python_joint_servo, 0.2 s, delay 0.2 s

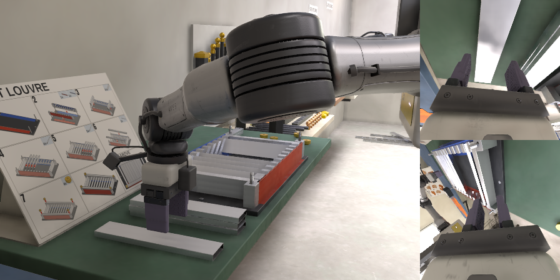R joints 89 81 -98 91 135 -72 5, 463 -457 149, 8 70 -71, -8 -70 -71, 27. L joints 93 56 -111 108 86 -72 48, 489 307 53, 0 0 -100, -7 -100 0, 66. Torso joints 270. Base. Camera 199 1008 365, 29 -93 -23, -95 -30 2
right.servo_j([1.555, 1.419, -1.714, 1.583, 2.359, -1.265, 0.085])
right.gripper.move(0.027)
left.servo_j([1.619, 0.985, -1.932, 1.879, 1.495, -1.253, 0.832])
left.gripper.move(0.066)
torso.move(0.270)
base.move(0.000, 0.000, 0.000)

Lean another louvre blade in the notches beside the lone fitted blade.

left.servo_j([1.556, 0.972, -1.943, 1.844, 1.452, -1.201, 0.812])
left.gripper.move(0.055)
